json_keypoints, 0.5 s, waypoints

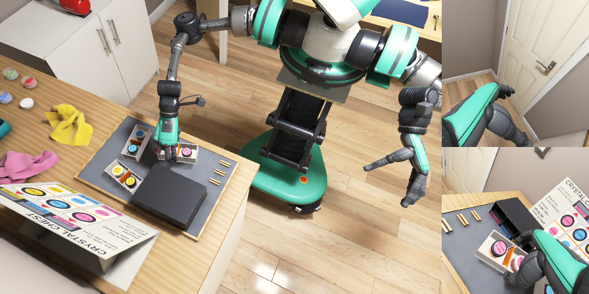R 546 -333 76, 0 -1 -100, 94 34 0, 53, tips 15 13 124, 23 81 125, 7 81 125, -10 40 58, -21 40 53. L 499 280 294, 66 -37 -65, -36 -92 17, 96, tips 15 12 123, 21 -106 124, 4 -106 125, -13 -107 122, -28 -104 102. Base. Camera 963 56 976, -47 -24 -85, -45 89 0
{"right": {"points": [545.1, -331.6, 196.2, 511.2, -345.3, 76.2, 580.1, -320.6, 76.2], "thumb": [15.3, 12.6, 124.2], "index": [23.4, 80.9, 125.1], "middle": [6.6, 80.7, 124.9], "ring": [-9.5, 40.2, 58.4], "little": [-21.3, 40.1, 53.3]}, "left": {"points": [419.8, 325.0, 372.0, 478.5, 226.7, 303.8, 519.8, 333.3, 284.4], "thumb": [15.0, 12.0, 123.1], "index": [21.1, -105.7, 124.2], "middle": [4.0, -106.2, 125.3], "ring": [-12.6, -106.9, 121.5], "little": [-28.2, -104.4, 102.2]}, "base": [0.0, 0.0, 0.000]}

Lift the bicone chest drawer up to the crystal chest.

{"right": {"points": [539.4, -302.8, 199.8, 510.0, -306.5, 79.9, 568.2, -308.5, 79.9], "thumb": [16.1, 27.4, 122.3], "index": [22.7, 73.4, 124.5], "middle": [6.4, 72.2, 123.2], "ring": [-10.5, 41.8, 56.5], "little": [-21.4, 41.5, 50.7]}, "left": {"points": [419.8, 325.1, 371.9, 478.5, 226.8, 303.6, 519.9, 333.4, 284.2]}, "base": [0.0, 0.1, 0.000]}
